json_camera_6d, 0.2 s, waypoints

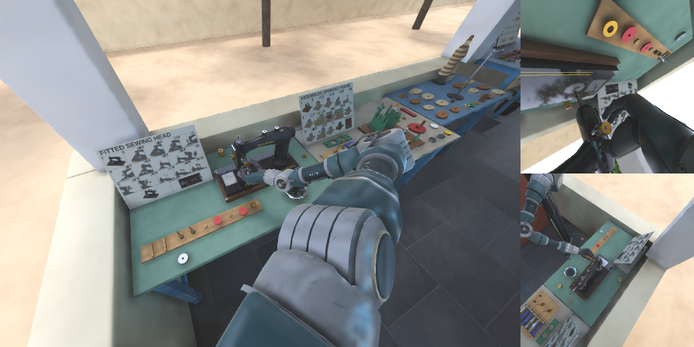R -55 -37 825, -45 -69 57, -71 66 25, 33, tips 15 23 124, 24 71 125, 7 71 125, -10 40 64, -22 39 57. Base. Head -57 50. Camera 796, 0 -64 -77
{"arm": {"position": [-0.055, -0.037, 0.825], "rotation": [0.548, 0.290, 0.784, -0.708, 0.660, 0.251], "gripper": 0.033, "thumb": [0.015, 0.023, 0.124], "index": [0.024, 0.071, 0.125], "middle": [0.007, 0.071, 0.125], "ring": [-0.010, 0.040, 0.064], "little": [-0.022, 0.039, 0.057]}, "base": [0.000, 0.000, 0.000], "head": [-0.990, 0.875]}

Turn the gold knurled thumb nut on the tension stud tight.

{"arm": {"position": [-0.056, -0.037, 0.824], "rotation": [0.702, 0.126, 0.701, -0.556, 0.712, 0.429], "gripper": 0.033, "thumb": [0.014, 0.022, 0.124], "index": [0.024, 0.071, 0.125], "middle": [0.007, 0.071, 0.125], "ring": [-0.010, 0.040, 0.065], "little": [-0.022, 0.039, 0.059]}, "base": [0.000, 0.000, 0.000], "head": [-0.990, 0.875]}
